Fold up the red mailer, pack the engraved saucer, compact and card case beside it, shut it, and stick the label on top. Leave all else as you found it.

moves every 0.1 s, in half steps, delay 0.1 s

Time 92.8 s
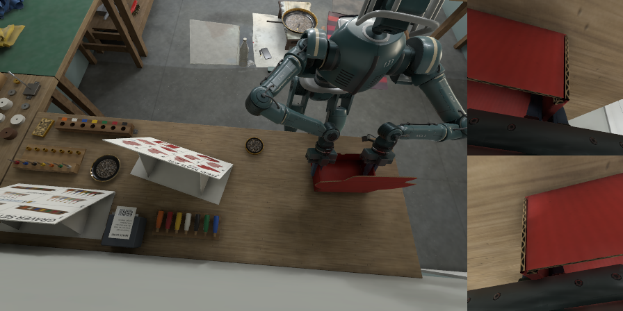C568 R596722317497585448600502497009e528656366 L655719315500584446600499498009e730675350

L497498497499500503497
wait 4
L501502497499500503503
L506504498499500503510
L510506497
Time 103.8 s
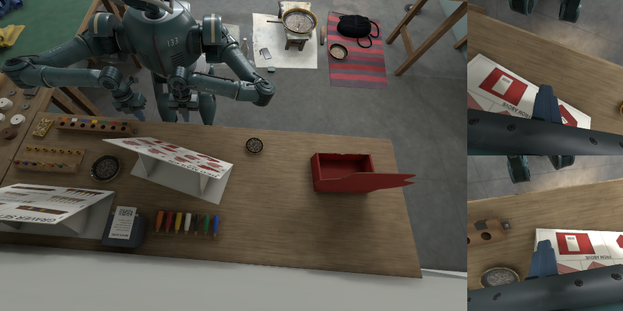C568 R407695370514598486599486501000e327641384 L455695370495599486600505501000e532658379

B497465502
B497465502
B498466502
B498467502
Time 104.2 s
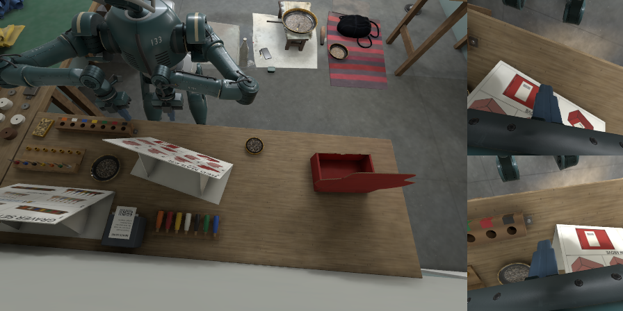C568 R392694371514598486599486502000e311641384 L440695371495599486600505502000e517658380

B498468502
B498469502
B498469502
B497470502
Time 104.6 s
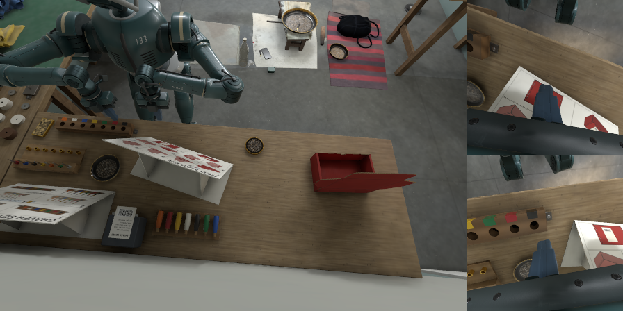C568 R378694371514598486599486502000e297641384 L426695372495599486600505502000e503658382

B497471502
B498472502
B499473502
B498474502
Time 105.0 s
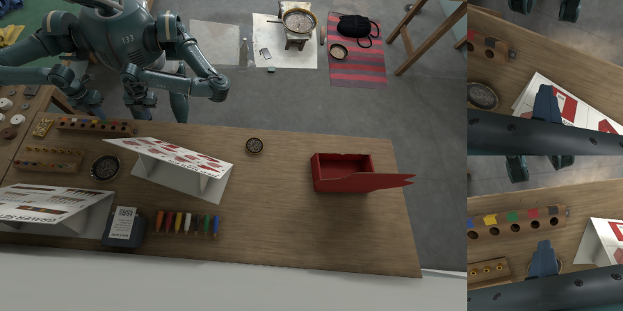C568 R366694372514598486599486503000e285641384 L414695373496599486600505503000e490658383

B498475501
B498476501
B499477501
B499478502
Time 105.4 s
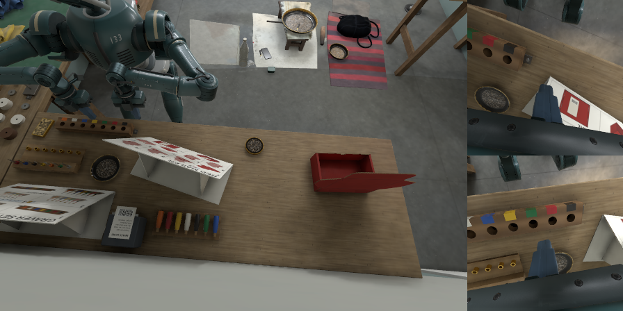C568 R355694372514598486599486503000e274641384 L403695374496599486600505503000e479658384

B498479502
B498480501
B499481501
B499482501
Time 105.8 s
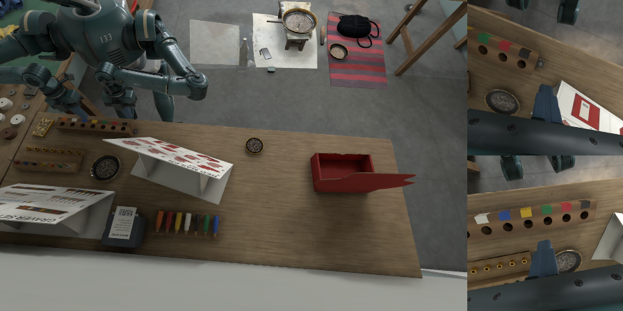C568 R346694373514598486599486504000e265641384 L394695374496599486600505504000e470658385

B499484501
B499485501
B499486501
B499487501
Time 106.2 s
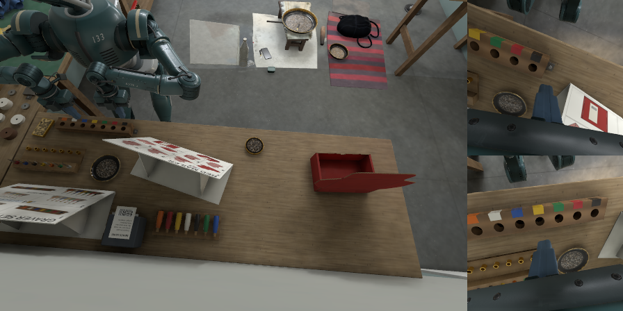C568 R340694373514598486599486504000e257641384 L387695374496599486600505504000e463658385

B499489501
B499490501
B499491500
B499492500
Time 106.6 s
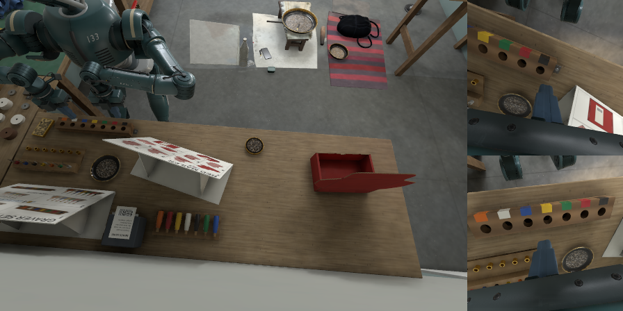C568 R335694373514598487599486505000e253641384 L383695375496599486600505504000e458658386

B500493500
B500495501
B500496500
hold
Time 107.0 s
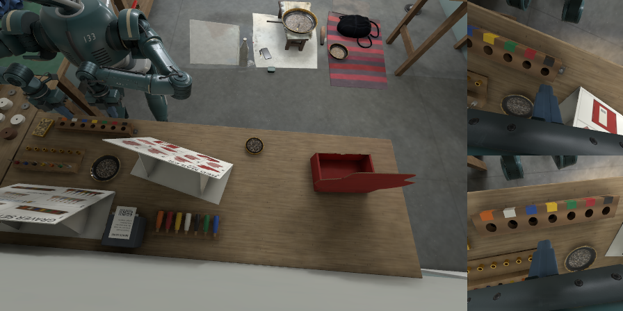C568 R332695373514598487599486505000e249641384 L380695375496599486600505504000e455658386

B500499500
hold
hold
hold
R507502462500490500500 L501502482500490500500
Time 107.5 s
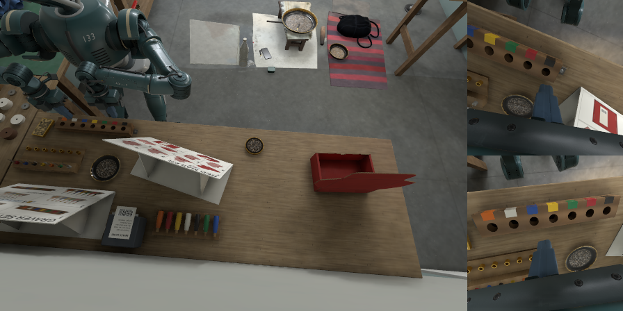C568 R332694373514598487599486505000e249641384 L379695375496599486600505504000e454658386

R513502427500478500500 L501502461500480500500
R515504414500474500500 L502504455500476500500
R515502414500474500500 L501504457500474500500
R515502414500474500500 L501502457500474500500
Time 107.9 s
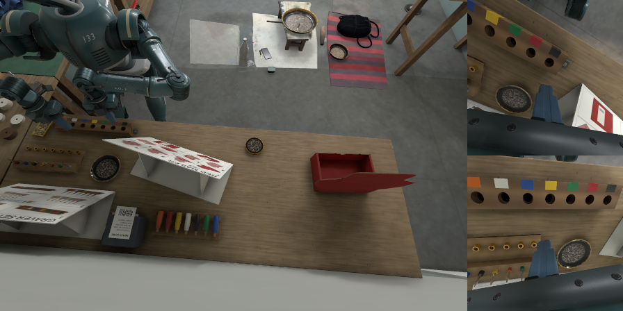C568 R334695358516598489597486520000e252644381 L380695367498599485598505519000e453658385

R517504414498474500500 L502504455500476500500
R518506418498476500500e535504480 L502506453500478500500
R517508422498476498500 L500508455500478500500
R519512425498478498500 L500512455498478500500
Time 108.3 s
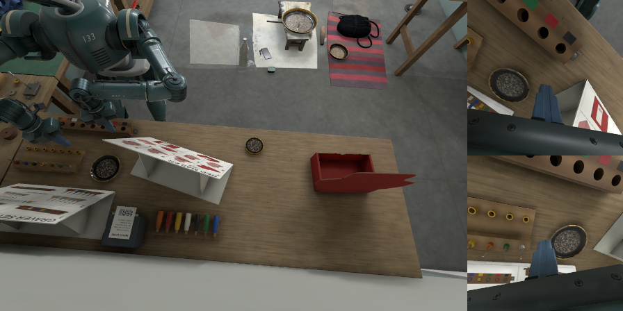C568 R338696339518598493591486538000e260646376 L380696357501599486593504537000e451658383

R522518429498482500500 L500516455498478500500
R522520431498482500500 L500520455500480500500
R521520433498482500500 L500520455500482500500
R521522435498482500500 L500520455498482500500
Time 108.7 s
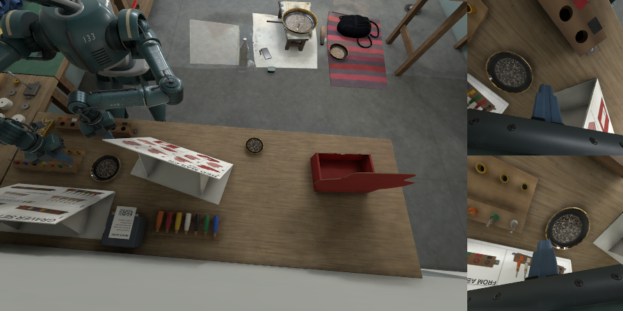C568 R342700324519598496585486552000e270649371 L380700347503599486586504551000e447660381

R522522441498484500500 L501520457498482500500
R514514465498490500500 L499514474500488500500
R504504487
R500498498
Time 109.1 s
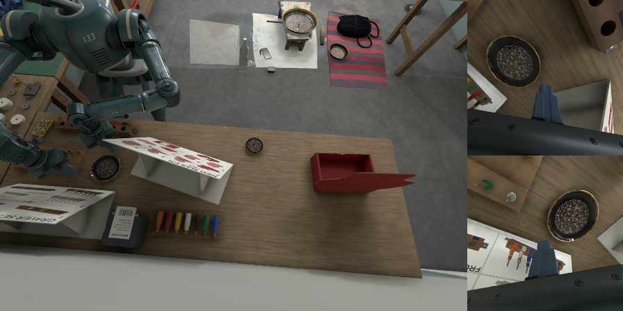C568 R346704314519598497579486560000e282652368 L380704339505599486580504560000e444662380

hold
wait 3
R500498500 L500498500
hold
hold
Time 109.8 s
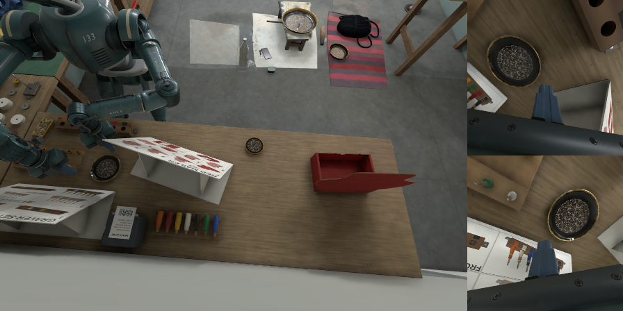C568 R346703314519598497579487560000e282652368 L380703340505599486580505560000e444662380

hold
R502530500 L506530499
R502560500 L510558500e512522508
R504568501 L512566498e516524511
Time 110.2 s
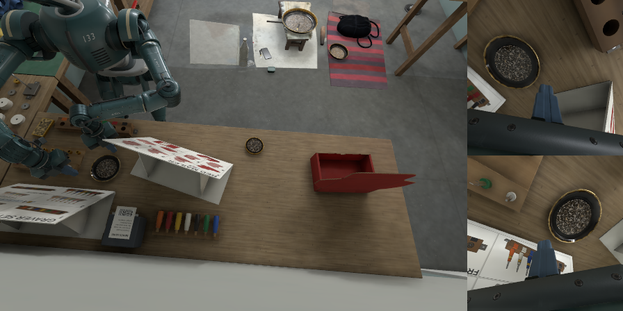C568 R346708314519598497579487560000e282653368 L381708340505599486580505560000e444663380

R505562503 L508562499
R505558503 L502560498
R505552503 L495552497
R511532506 L488532492
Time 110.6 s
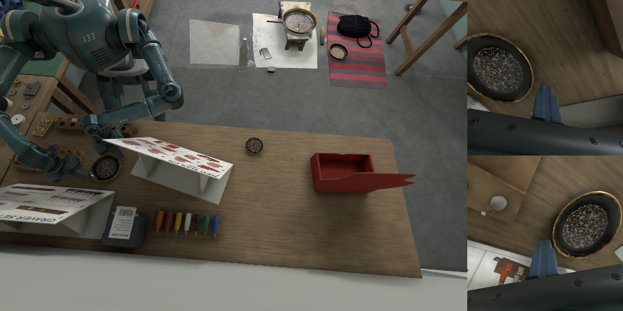C568 R347721314519598497579487560000e283660368 L382722339505599486580504560000e446669382

R514510512 L484510489
R514500512 L486500490
R510500508 L491498494
R512500508 L489498494
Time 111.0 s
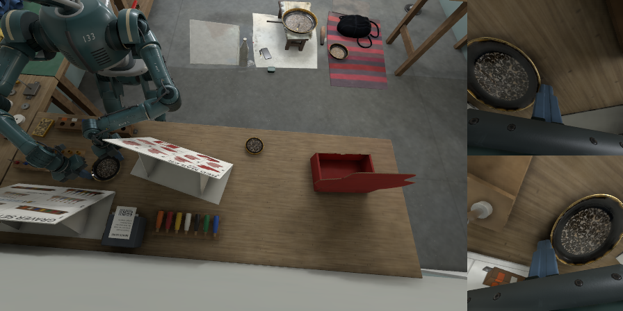C568 R349724316518598496579487559000e283662368 L380724337506599486579504561000e442671381

R514500510 L486498492
R516500509 L486500492499502504500
hold
hold
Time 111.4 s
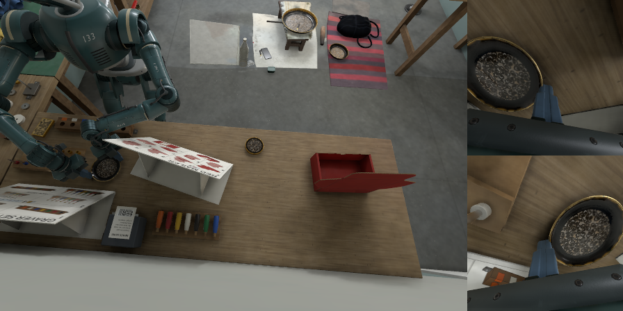C568 R349724316517598496580488559000e283662368 L379724336506599487579503561000e441671380

R516488507503498495500 L489486498
R514470508 L487470498
R508448513 L482448501
R503436518 L477432508
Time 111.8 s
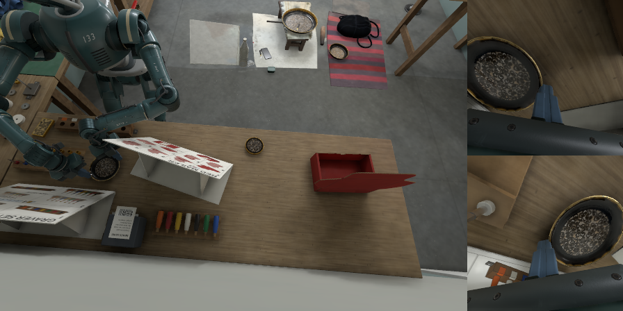C568 R349720316518598496579488560000e283661368 L379720337506599487579503561000e441670380

R500430524 L474426515e492462491
R500430536501500496500 L476428523498504502500
R504440558501510496500 L486440537498512502500
R510454577503518495500e458470514 L497454549497522505500
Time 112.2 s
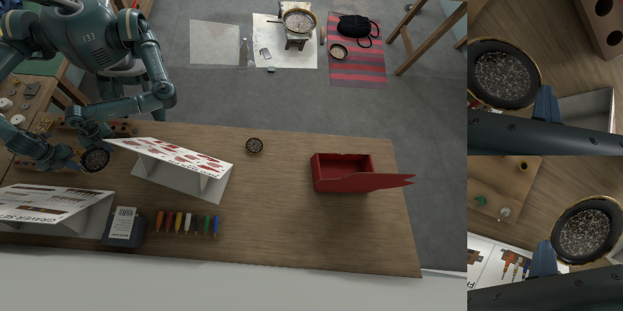C568 R346706322518598495580488558000e278653369 L376706341507599487580503560000e440663378

R513464593503522495500e458468516 L502462559497526505500
R516468601504524497500e466474514 L505466564499526504500
R520472602503524495500e479480510 L508468566499528504500
R526474599503524495500e487476508 L513472563499528504500
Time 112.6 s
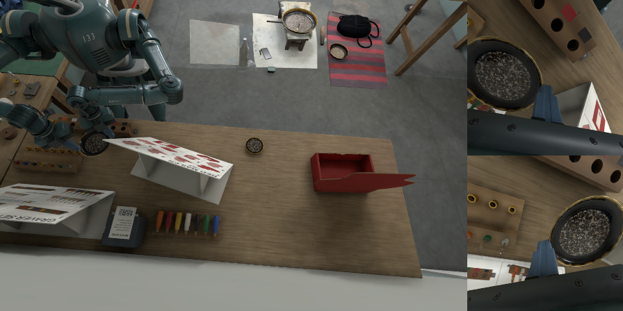C568 R346698340516598492590489543000e268647372 L379698355504599486589503545000e447660381

R535476591503524495500e508478501 L522476557499528504500
R545478583503522495500e526478495 L531480549499526504500
R560482573503520495500 L544484541499524504500
R570488565503520495500 L555486535499524504500
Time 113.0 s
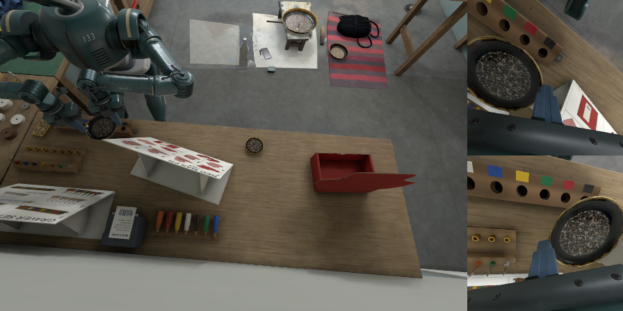C568 R352694359515598489596488527000e268641373 L387694367501599485596503528000e457658388

R581490557503520495500 L564490527501522504500
R588494551501520496500 L571494522500522502500
R594494548501520496500 L575496519498522502500
R589494545501518496500 L570496518499520504500
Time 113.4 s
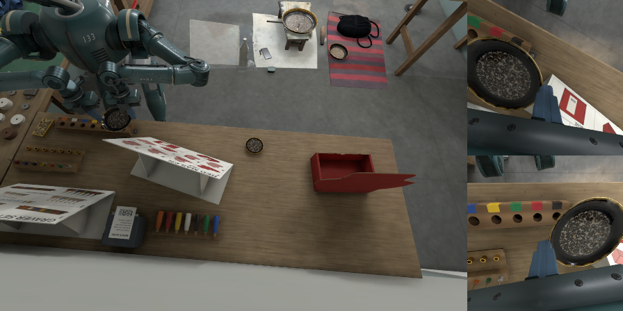C568 R368692370513598487599489511000e284637370 L404692373498599486599503512000e471658402

R558494530501510494500 L539496511499512504500
R526496512
L490500500500502502500
hold
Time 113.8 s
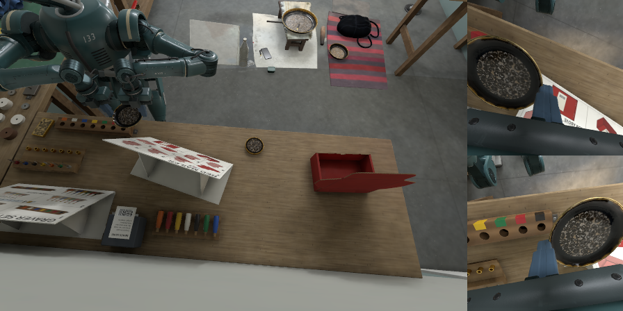C568 R376692374512598486599488503000e296635370 L412692375497599486600504505000e479658414

hold
hold
hold
B500501500
B500502500
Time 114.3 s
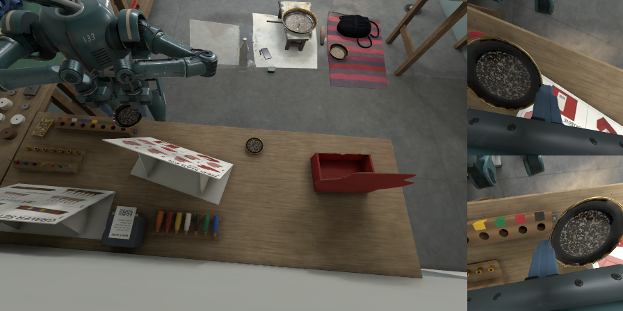C568 R377692374512598487599488503000e296635370 L412692375497599486600503504000e478658414

B500504500
B501505500
B501506500
B501508499
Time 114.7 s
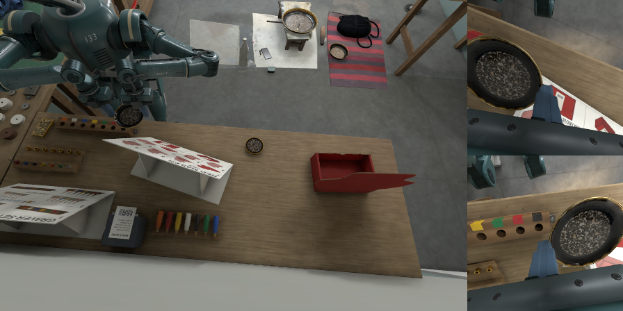C568 R379692374512598487599488503000e297635370 L414692375497599486600503504000e480658414

B501510499
B501511499
B501512500
B501514500
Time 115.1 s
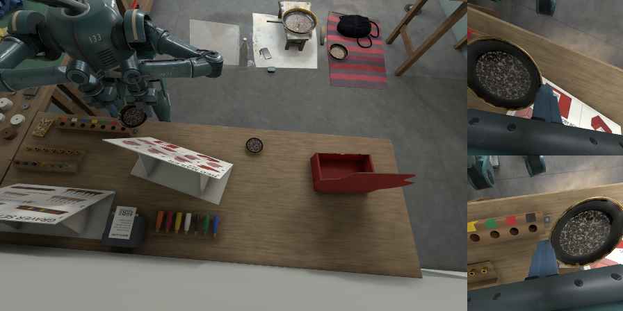C568 R383692374512598487599488503000e301635369 L418692374497599486600503504000e484658413

B501515499
B501517499
B502518499
B502519499
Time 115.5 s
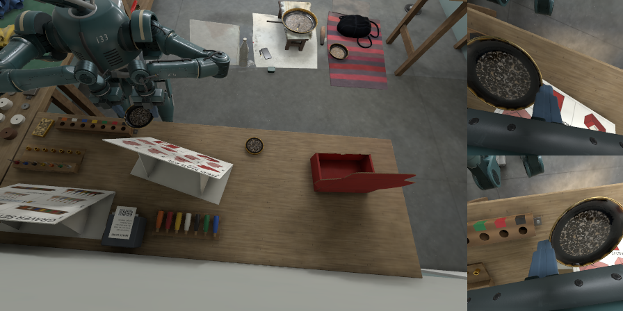C568 R390692374512598486599488503000e308635369 L425692374497599486600503504000e491658413

B502520499
B502522499
B502524499
B502525499
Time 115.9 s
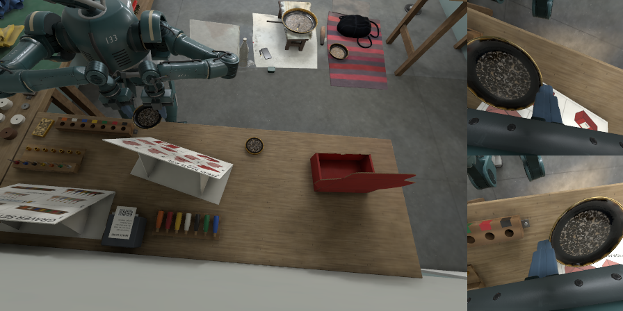C568 R399692373512598486599488502000e317635369 L434692373497599486600503504000e500658412

B502525499
B502526499
B502528498
B503529498
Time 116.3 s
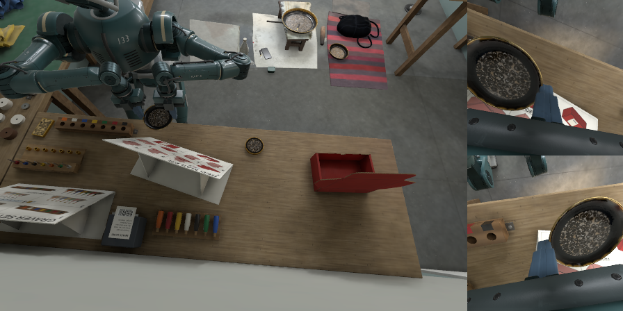C568 R410692372512598486599488502000e328635369 L446692372497599486600503503000e511658411

B503530499
B503530499
B502532498
B503533498
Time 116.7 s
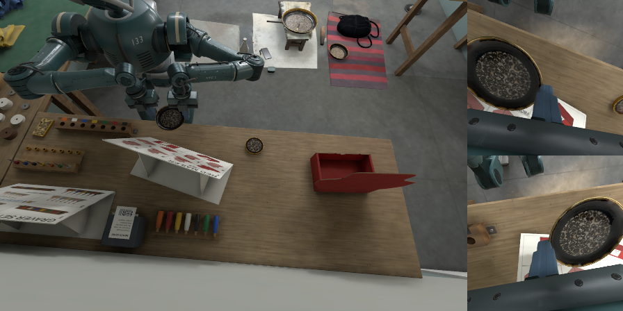C568 R423692371512598486599488502000e341635368 L459692371497599486600503503000e524658409

B503534498
B503534499
B503535499
B503535498
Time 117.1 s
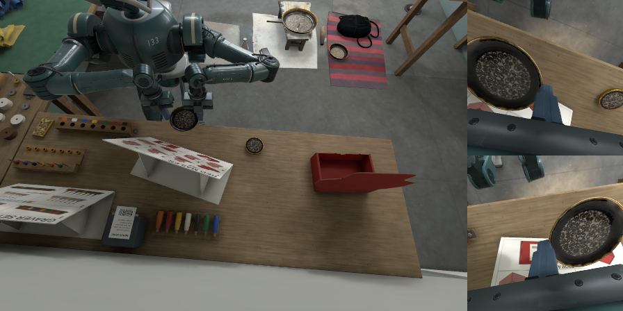C568 R438692370512598486599488501000e355635367 L474692370497599486600503502000e539658408

B503536498
B503537498
B503538498
B504538498
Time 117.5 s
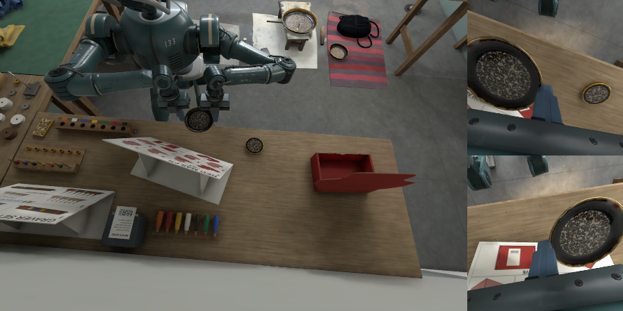C568 R454692369512598486599488501000e371635367 L490692369497599487600503502000e555658406

B504538498
B503539498
B503539498
B504539498
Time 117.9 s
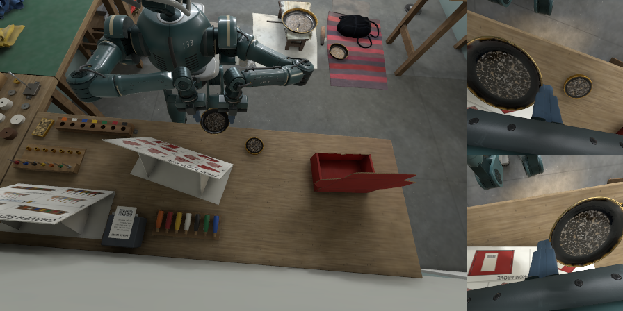C568 R471692368512598486599488500000e388635366 L507692367497599487600503501000e572658404

B504540498
B503540498
B503540498
B503540498
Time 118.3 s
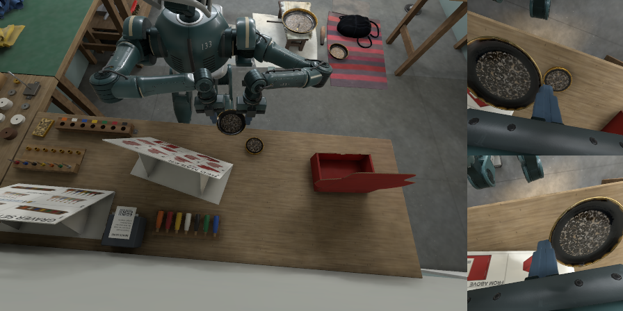C568 R488692366512598486599488499000e405635365 L524692365497599487600503500000e589658402

B504540498
B504540498
B504540498
B503540498
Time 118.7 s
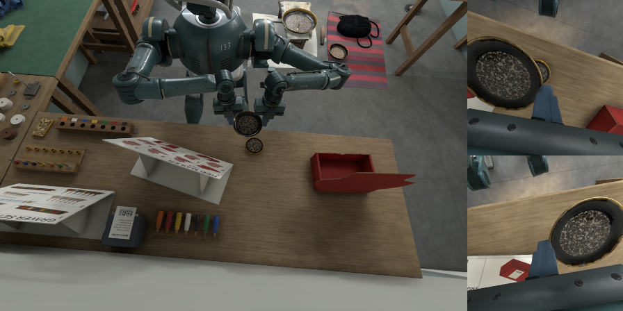C568 R506692364512598486599488499000e422635364 L541692363497599487600503500000e607658399

B503540499
B503540499
B504539498
B504539498
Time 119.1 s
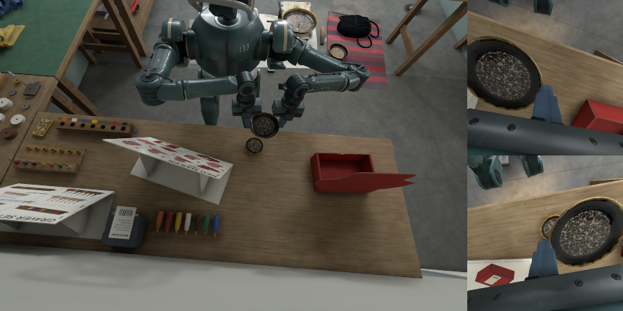C568 R523692363512598486599488498000e440635362 L559692362497599487600503499000e625658397

B503539498
B503538498
B503537498
B504537498
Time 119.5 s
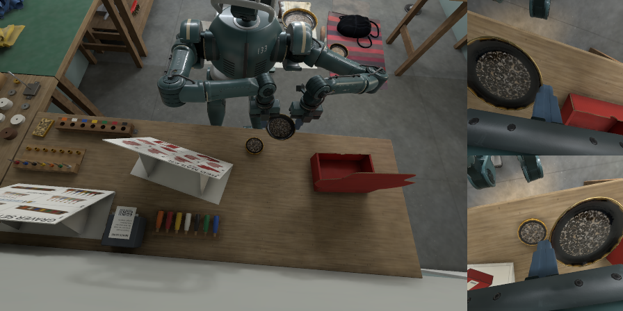C568 R540692361511598486599488498000e457635361 L575692360497599487600503499000e641658395

B504536498
B503535498
B503535498
B503534499
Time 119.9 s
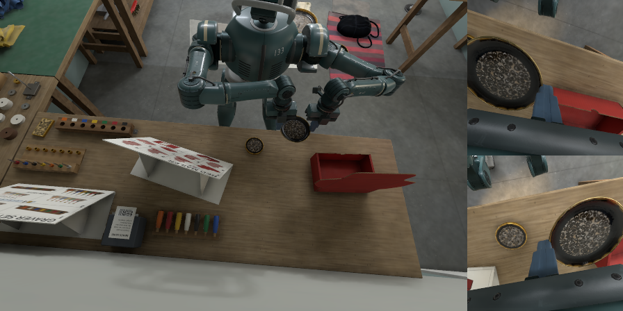C568 R555692359511598486599488497000e472635360 L591692357497599487600503498000e657658392

B503533499
B503532498
B502532498
B502531499
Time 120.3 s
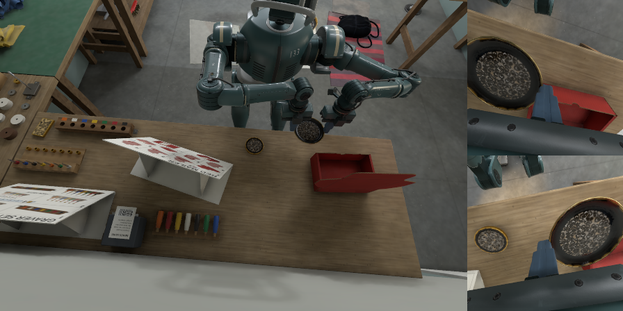C568 R569692357511598486599488496000e487635358 L605692355496599487600503498000e672658390

B503530499
B503528498
B502527498
B502526499
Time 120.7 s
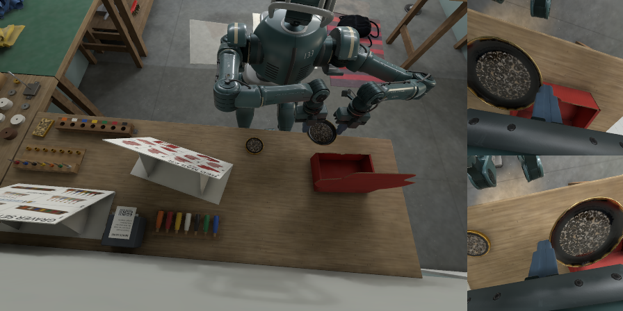C568 R582692356511598486599488496000e500635357 L618692354496599487600503497000e685658388

B502525499
B502524499
B502523499
B502521499
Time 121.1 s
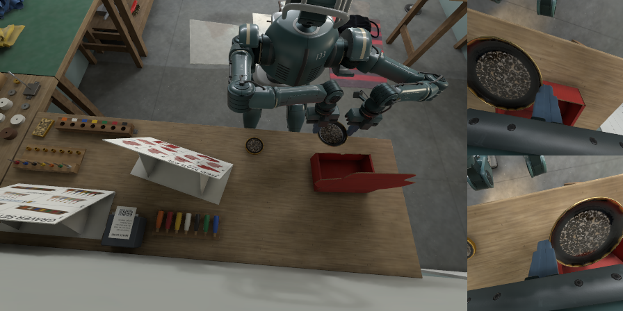C568 R593692355511598486599488496000e511635356 L628692352496599487600503497000e696658386

B502520499
B502519499
B502518499
B501516499
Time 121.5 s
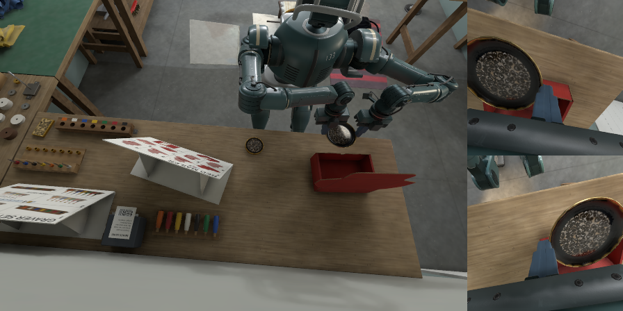C568 R601692353511598486599488495000e519635355 L637692351496599487600503496000e705658385

B501514499
B501513499
B501512500
B501511500
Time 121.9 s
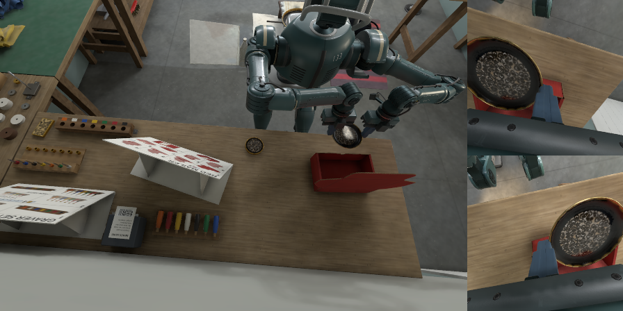C568 R607692353511598486599488495000e526635355 L643692350496599487600503496000e711658384

B501509500
B501507499
B500506499
B500505500
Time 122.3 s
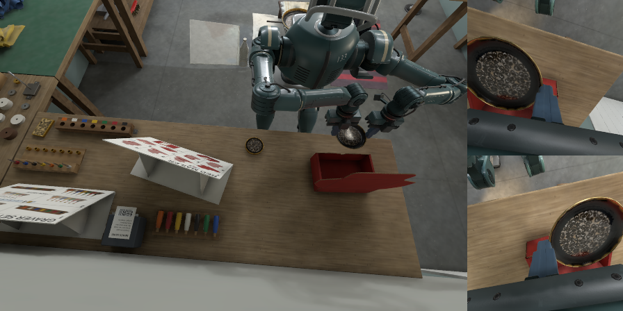C568 R611692352511598486599488495000e530635354 L647692350496599487600503496000e715658383

hold
B500501500
hold
hold
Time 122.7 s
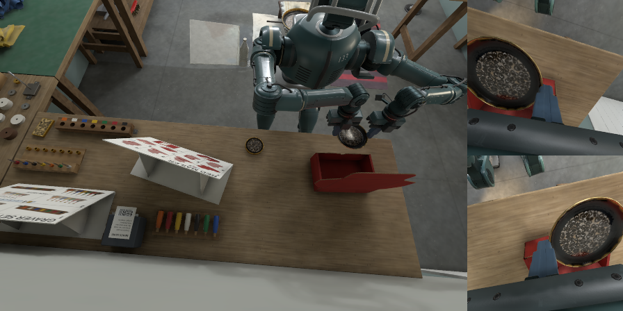C568 R612692352511598486599488495000e531635354 L648692350496599487600503496000e717658383

hold
hold
R506504469 L485506469
R502510437 L481512435
R500514421 L477516421
